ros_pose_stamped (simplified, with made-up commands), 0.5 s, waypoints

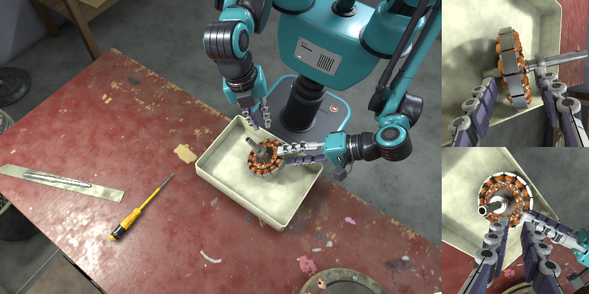R 611 44 208, -16 32 -94, -57 75 35, 16. L 585 138 89, 33 -73 -59, 25 -54 81, 47. Camera 999 206 830, -39 -28 -88, -59 80 0
right_pose: {position: {x: 0.6106, y: 0.0442, z: 0.2085}, orientation: {x: 0.309, y: -0.934, z: -0.178, w: 0.025}}
right_gripper: {position: 0.0163}
left_pose: {position: {x: 0.5846, y: 0.1380, z: 0.0893}, orientation: {x: 0.871, y: 0.190, z: 0.095, w: 0.442}}
left_gripper: {position: 0.0474}

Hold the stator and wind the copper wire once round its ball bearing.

right_pose: {position: {x: 0.6125, y: 0.0359, z: 0.2269}, orientation: {x: 0.309, y: -0.934, z: -0.178, w: 0.024}}
left_pose: {position: {x: 0.5651, y: 0.1801, z: 0.1517}, orientation: {x: 0.871, y: 0.190, z: 0.095, w: 0.442}}
